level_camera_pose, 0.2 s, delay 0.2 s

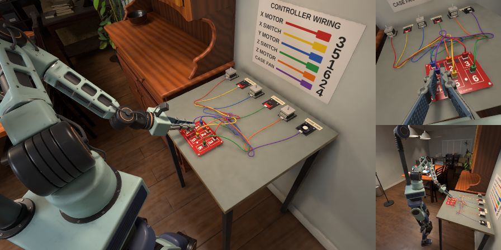R -73 627 579, 70 61 37, 47 -1 -88, 11. Base. Camera 1507, -9 73 68, 99 12 0
R482657395570561537547499412011 B500500500

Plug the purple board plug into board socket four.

R482658395570561537547499412000
